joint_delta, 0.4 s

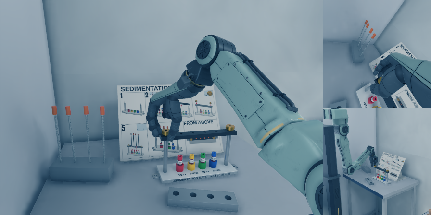R joints 2 3 119 16 -85 -22, 562 57 160, 4 1 -100, 92 40 4, 32, tips 20 32 149, 30 81 150, 9 85 151, -13 48 79. Torso joints 789. Base. Camera 57 292 394, 88 -39 -27, -40 -92 2

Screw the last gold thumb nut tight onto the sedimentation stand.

R568562425571473388496t500500500i500500500m498493498r500500500
